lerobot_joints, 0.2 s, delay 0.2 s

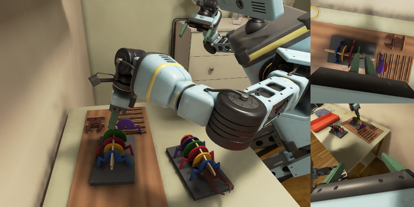R joints 89 57 -7 138 -72 85 0, 381 -186 268, 32 73 -60, 94 -31 13, 110. L joints 133 60 -88 98 80 -87 -128, 598 374 122, 32 8 -94, 24 -97 -1, 16. Torso joints 269. Base. Camera 369 927 519, 15 -86 -49, -98 -17 1
{"right_j1.pos": 89.0, "right_j2.pos": 56.7, "right_j3.pos": -7.2, "right_j4.pos": 138.2, "right_j5.pos": -71.9, "right_j6.pos": 85.0, "right_j7.pos": 0.0, "right_grip.pos": 100, "left_j1.pos": 132.9, "left_j2.pos": 59.8, "left_j3.pos": -87.6, "left_j4.pos": 98.2, "left_j5.pos": 79.8, "left_j6.pos": -86.8, "left_j7.pos": -128.2, "left_grip.pos": 14, "t1.pos": 268.9, "forward.pos": 0.0, "left.pos": 0.0, "turn_left.pos": 0.0}

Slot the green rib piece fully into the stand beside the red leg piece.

{"right_j1.pos": 89.8, "right_j2.pos": 56.3, "right_j3.pos": -7.9, "right_j4.pos": 137.9, "right_j5.pos": -72.0, "right_j6.pos": 85.2, "right_j7.pos": 0.2, "right_grip.pos": 100, "left_j1.pos": 132.0, "left_j2.pos": 59.7, "left_j3.pos": -90.5, "left_j4.pos": 97.3, "left_j5.pos": 80.4, "left_j6.pos": -84.0, "left_j7.pos": -128.4, "left_grip.pos": 14, "t1.pos": 267.2, "forward.pos": 0.2, "left.pos": 0.0, "turn_left.pos": 0.0}
